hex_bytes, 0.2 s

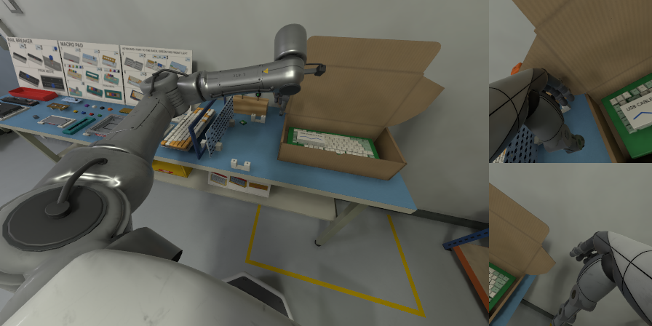R 598 76 372, 4 98 17, 25 -17 95, 104, tips 9 -10 133, 25 112 135, 6 113 135, -11 113 131. L 144 310 571, 0 100 0, -17 0 -99, 64, tips 12 -11 134, 25 -90 135, 6 -91 135, -11 -91 131. Base. Camera 483, 0 74 67, 100 0 0

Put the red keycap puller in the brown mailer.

8008008008008008000008008008008008008008008008008008008005BE7D674F7FE80878A630800800800800800800800800800800800800800800800
